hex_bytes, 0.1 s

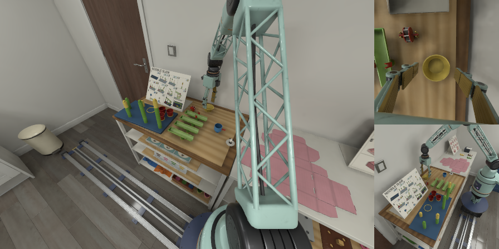R 184 583 888, 1 100 1, 65 -1 76, 110. Base. Head -20 43. Camera 666, 0 68 73, 100 0 0

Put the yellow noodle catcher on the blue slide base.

8017F1849800800800604800800800800800
